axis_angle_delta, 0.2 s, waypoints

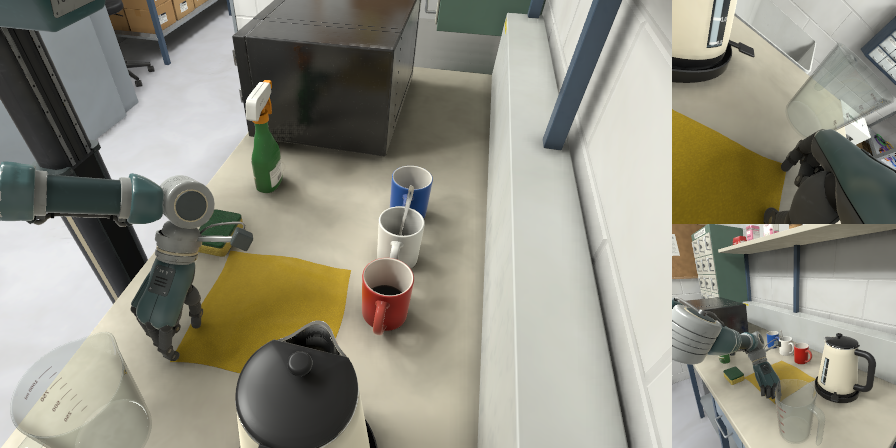R 440 -380 15, 0 0 -100, -9 -100 0, 29, tips 14 16 124, 15 77 125, 6 44 75, -10 40 66, -21 39 60. Camera 779 -685 621, -20 70 -69, 96 27 -1

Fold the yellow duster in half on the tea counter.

position: -0.1 0.3 -0.5; rotation: -0.89 0.46 0.06 0.7; gripper: 2.3; thumb: 0.2 0.5 0.0; index: 0.0 -0.4 0.0; middle: 0.0 0.0 0.0; ring: 0.0 0.0 0.0; little: 0.0 0.0 0.0
